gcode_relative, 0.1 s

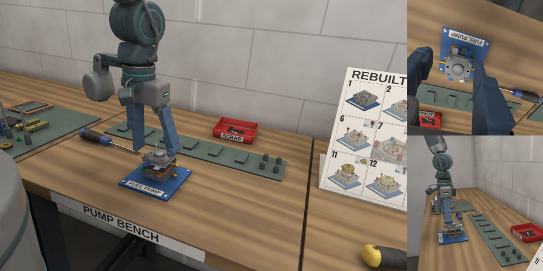R 395 -116 90, 0 0 -100, 3 100 0, 72. Base. Camera -52 -417 372, 85 30 -43, 36 -93 7

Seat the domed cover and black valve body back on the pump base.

G91 G1 X0.0 Y0.2 Z-4.0 A0.0 B0.0 C0.0 S69.4
